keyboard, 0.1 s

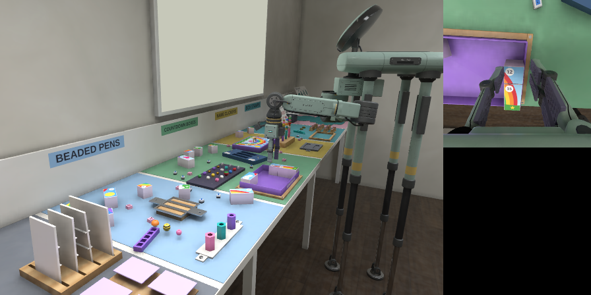R 225 379 1266, 0 100 0, 44 0 90, 44. Base. Camera 460, 0 26 97, 100 -1 0

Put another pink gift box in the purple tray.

> a15 r3 w17 q4
